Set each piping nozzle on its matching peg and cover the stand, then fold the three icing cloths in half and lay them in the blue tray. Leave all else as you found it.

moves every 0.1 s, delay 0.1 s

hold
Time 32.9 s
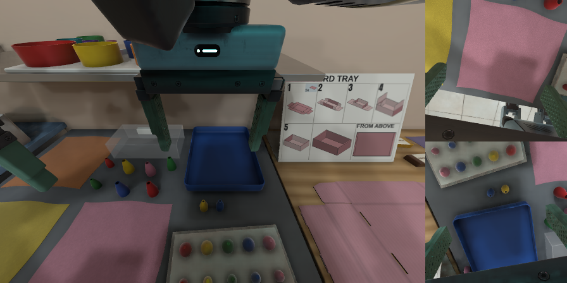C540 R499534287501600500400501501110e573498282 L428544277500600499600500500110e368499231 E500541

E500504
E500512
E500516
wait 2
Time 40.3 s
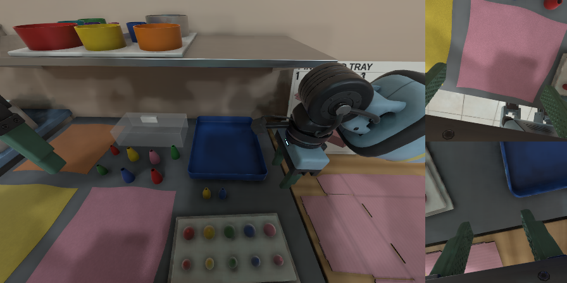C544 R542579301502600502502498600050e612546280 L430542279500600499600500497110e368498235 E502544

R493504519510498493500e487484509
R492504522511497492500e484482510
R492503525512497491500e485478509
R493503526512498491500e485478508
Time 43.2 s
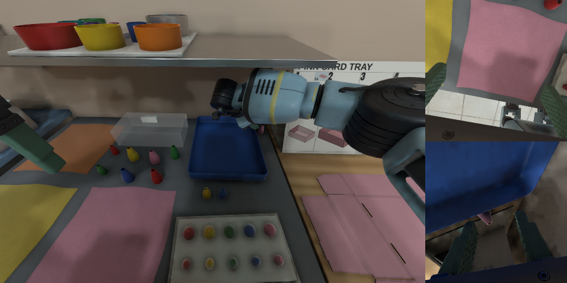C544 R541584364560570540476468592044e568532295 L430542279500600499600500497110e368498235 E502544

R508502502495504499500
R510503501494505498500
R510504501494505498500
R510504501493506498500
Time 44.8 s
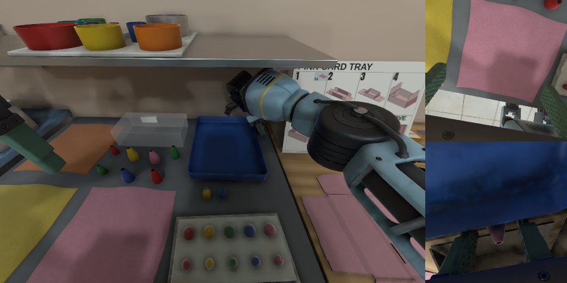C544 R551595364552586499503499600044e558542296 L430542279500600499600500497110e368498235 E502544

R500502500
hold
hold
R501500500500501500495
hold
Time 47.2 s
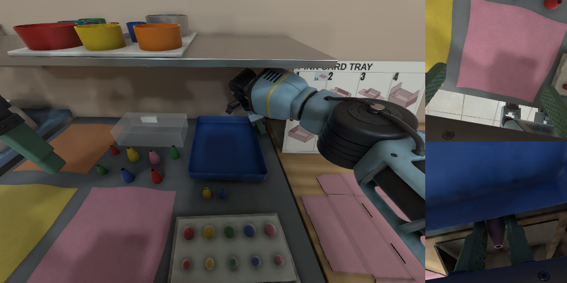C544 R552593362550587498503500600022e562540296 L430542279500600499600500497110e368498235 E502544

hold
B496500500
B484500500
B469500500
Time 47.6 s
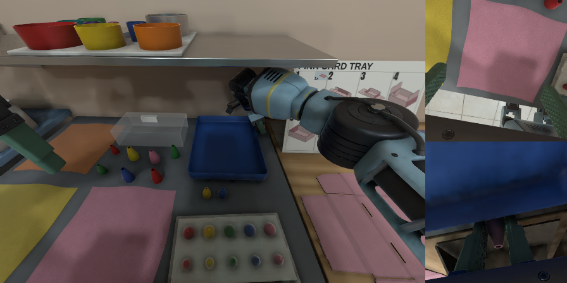C544 R552594362550587498503501600022e562540295 L430542279500600499600500497110e368498234 E502544

B456500499
B448500499
B448500500
B456500500
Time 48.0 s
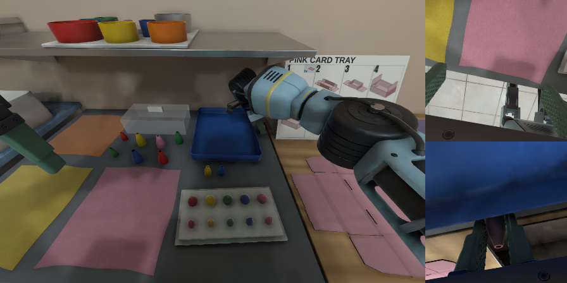C544 R552593362550587499503500600022e562540297 L430542279500600499600500497110e368498236 E502544

B469500499
B485500499
hold
hold
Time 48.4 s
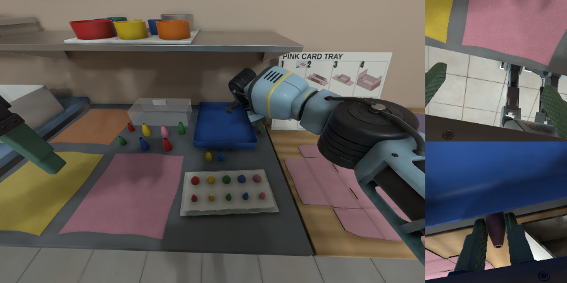C544 R552593362550587499503500600022e562540297 L430542279500600500600500497110e368498236 E502544

hold
R500499499
hold
hold
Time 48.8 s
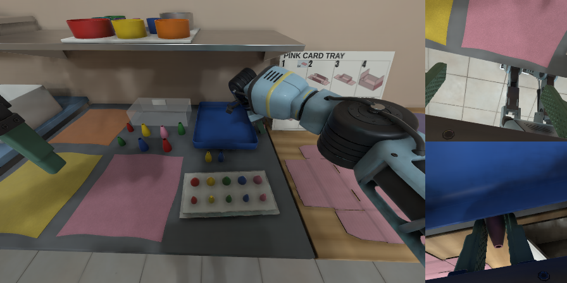C544 R552593362550587498503500600022e562540297 L430542279500600499600500497110e368498235 E502544

hold
R500500494
R499499486
R499498480
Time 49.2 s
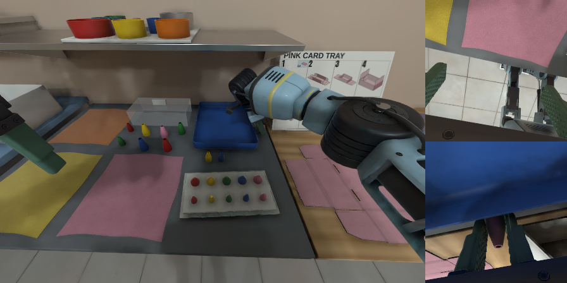C544 R552593359550587499503500600022e567539296 L430542279500600499600500497110e368498235 E502544

R499498475e526490497
R499497471500500500500e525483496
R498497469e521479495
R498496468e517477494 Le501500500
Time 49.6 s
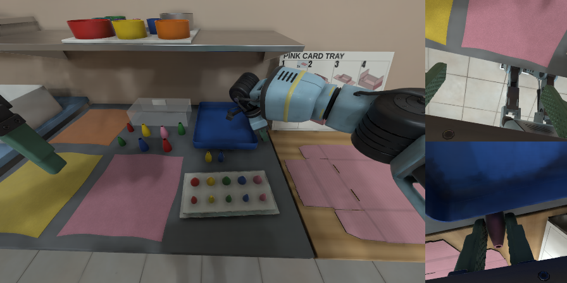C544 R551592347550586499502499600022e578533294 L430543279500600499600500497110e368498235 E502544

R497495468e515478493
R495492470e509476493
R493490470499500500500e507478493
R491488470e506483494
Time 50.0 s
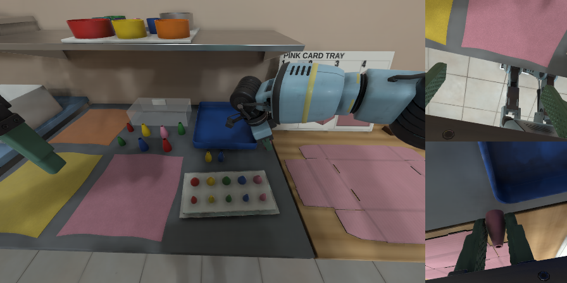C544 R549589333550587499502500600022e583523291 L430542279500600499600500497110e368498235 E502544

R490487471e503482494
R489488472e499478493
R488489471
R489492471
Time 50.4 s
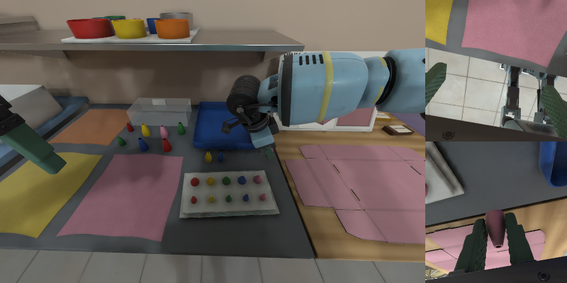C544 R544584320550586499502500600022e583515289 L430542279500600499600500497110e368498235 E502544

R490496471
R490499471
R489500470
R489500470e496494499
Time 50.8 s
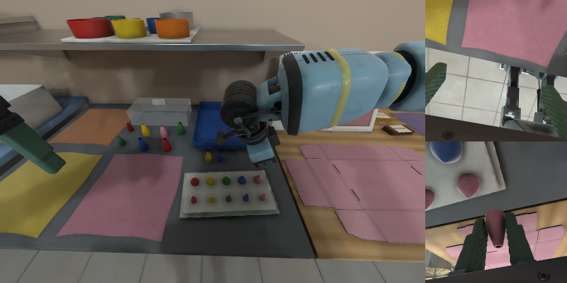C544 R540583307550586499502500600022e583513288 L430542279500600499600500497110e368498235 E502544

R489500470e495493499
R491501473e495494499
R492502477
R494502482
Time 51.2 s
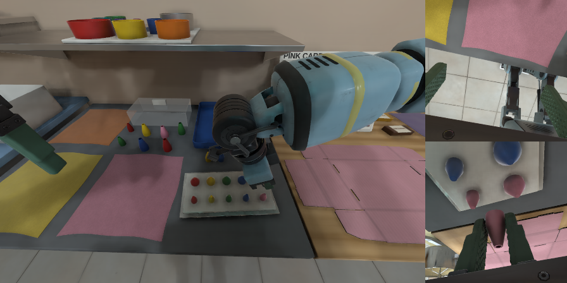C544 R535583296550586499502500600022e580511288 L430542279500600499600500497110e368498235 E502544

R496501487
R498500494
R499500498
hold
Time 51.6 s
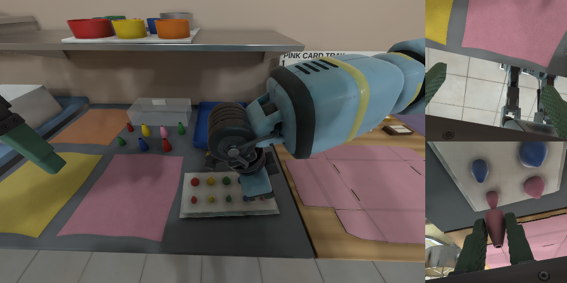C544 R534583292550586499503500600022e579510288 L430542279500600499600500497110e368498235 E502544

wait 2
R500501501
R500503501
R500505500
R500505500
R500505500
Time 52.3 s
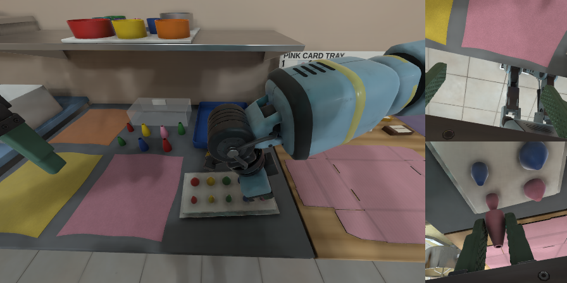C544 R534585292550586499503500600022e579511288 L430542279500600499600500497110e368498235 E502544

R500506499
R500506499
R500506500
R500506500
